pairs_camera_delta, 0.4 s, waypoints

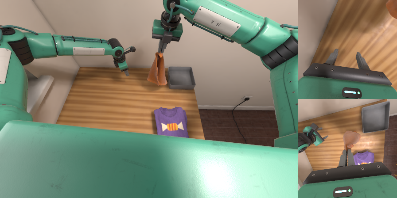R 57 -231 542, -13 37 92, 99 7 12, 4. L -157 -196 799, 9 33 94, 35 87 -34, 60. Base. Head 6 60. Camera 735, 0 -50 -87

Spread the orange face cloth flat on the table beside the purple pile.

R: position x=+0 y=+0 z=+0 rotation rx=+0.0 ry=+0.0 rz=+0.2 grip=-4 | L: position x=+0 y=+0 z=+0 | base forward=+0 left=+0 turn_left=+0.0
